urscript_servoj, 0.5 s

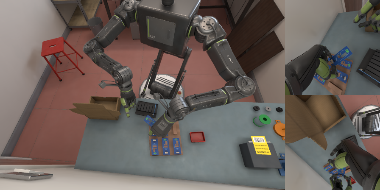R joints 77 16 -76 93 62 -85 -148, 548 35 147, 68 53 -51, -34 -39 -86, 5, tips 15 33 124, 16 60 125, 6 44 75, -10 40 66, -22 39 59. L joints 67 50 -67 101 65 -68 37, 529 195 101, -14 -11 -98, -96 24 11, 19, tips 17 -23 106, 17 -69 108, 6 -44 68, -10 -41 61, -21 -40 55. Torso joints 372. Base. Camera 691 263 813, -37 -28 -88, -48 87 -8
servoj([1.3444, 0.2840, -1.3244, 1.6314, 1.0778, -1.4773, -2.5775]) # right
rq_move(243) # right
set_thumb([0.015, 0.033, 0.124]) # right
set_index([0.016, 0.060, 0.125]) # right
set_middle([0.006, 0.044, 0.075]) # right
set_ring([-0.010, 0.040, 0.066]) # right
set_little([-0.022, 0.039, 0.059]) # right
servoj([1.1615, 0.8808, -1.1622, 1.7577, 1.1403, -1.1822, 0.6427]) # left
rq_move(206) # left
set_thumb([0.017, -0.023, 0.106]) # left
set_index([0.017, -0.069, 0.108]) # left
set_middle([0.006, -0.044, 0.068]) # left
set_ring([-0.010, -0.041, 0.061]) # left
set_little([-0.021, -0.040, 0.055]) # left
set_torso([0.372])
set_base([0.000, 0.000, 0.0000])

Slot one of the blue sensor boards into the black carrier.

servoj([1.3426, 0.2708, -1.3281, 1.6103, 1.0717, -1.4690, -2.5818]) # right
rq_move(241) # right
set_thumb([0.015, 0.033, 0.125]) # right
set_index([0.015, 0.061, 0.125]) # right
set_ring([-0.010, 0.040, 0.067]) # right
set_little([-0.021, 0.039, 0.060]) # right
servoj([1.2223, 0.6008, -1.1815, 1.6143, 1.0056, -1.4664, 1.3582]) # left
rq_move(245) # left
set_thumb([0.016, -0.025, 0.105]) # left
set_index([0.017, -0.064, 0.106]) # left
set_middle([0.006, -0.043, 0.069]) # left
set_little([-0.021, -0.040, 0.056]) # left
set_base([0.000, 0.000, -0.0001])
